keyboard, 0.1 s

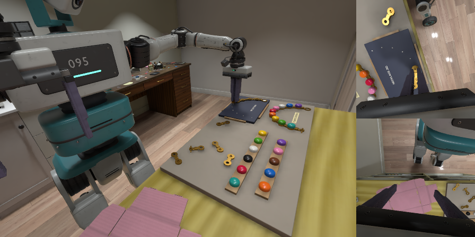R -260 168 250, 0 100 0, 72 0 69, 128. L 260 344 813, 0 100 0, -67 0 74, 10. Base. Camera 1221, -5 47 88, 99 10 0

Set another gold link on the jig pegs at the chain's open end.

L> a1 f2 x10
